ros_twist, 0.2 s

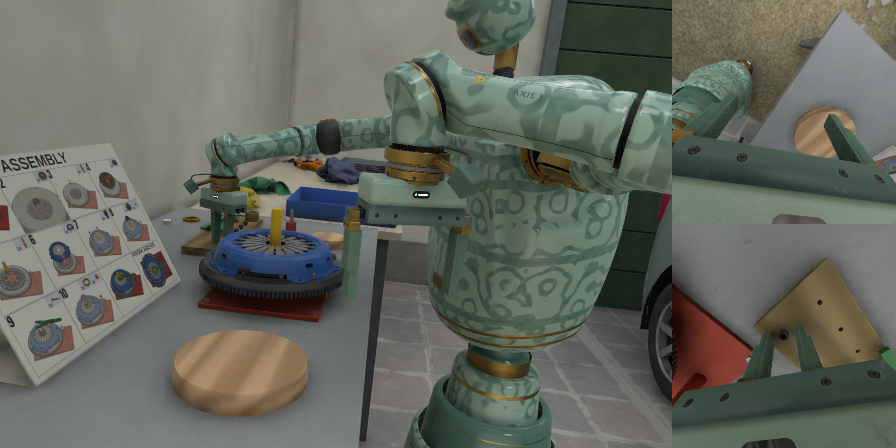R 560 -351 37, 0 1 -100, 67 -74 -1, 28. L 376 363 190, 0 1 -100, 100 3 1, 110. Base. Camera 589 902 386, -23 -95 -23, -97 22 9

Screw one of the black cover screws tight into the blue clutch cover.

right_twist: {linear: {x: 0.002, y: 0.000, z: -0.003}, angular: {x: 0.00, y: 0.00, z: 0.00}}
right_gripper: {position: 0.000}
left_twist: {linear: {x: 0.000, y: 0.000, z: 0.000}, angular: {x: 0.00, y: 0.00, z: 0.00}}
left_gripper: {position: 0.110}
cmd_vel: {linear: {x: 0.000, y: 0.000}, angular: {z: 0.00}}
